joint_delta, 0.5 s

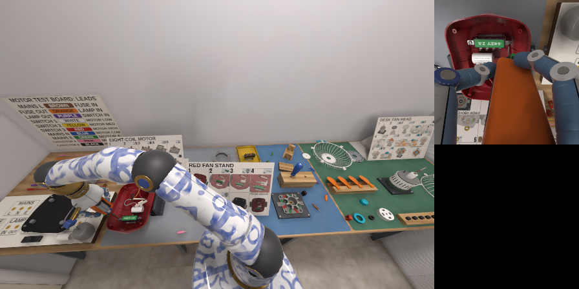R joints -47 50 26 62 -22 72 23, 361 508 1015, 1 -1 -100, 67 74 0, 35, tips 0 -21 145, 27 2 145, -21 19 144. Torso joints 585. Base. Head -15 45. Camera 19 130 1612, 68 -18 -71, -26 -97 0

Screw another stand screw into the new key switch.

R499508498502498491501485t500522488i465487478m526486485 B500500500 E501500
